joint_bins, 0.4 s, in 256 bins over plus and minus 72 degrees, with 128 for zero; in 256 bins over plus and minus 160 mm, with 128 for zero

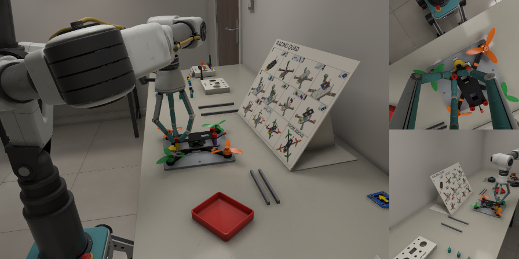R joints 116 44 -98 113 -79 89 -145, 469 -110 58, 0 0 -100, 84 54 0, 14, tips 0 -13 199, 13 7 199, -11 7 199. Torso joints 211. Base. Camera 468 -860 428, 7 90 -42, 99 -11 -8

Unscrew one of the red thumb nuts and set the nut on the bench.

129 127 127 128 128 128 150 29 128 126 128 128 128 128 126 129 128 128 128 128 128
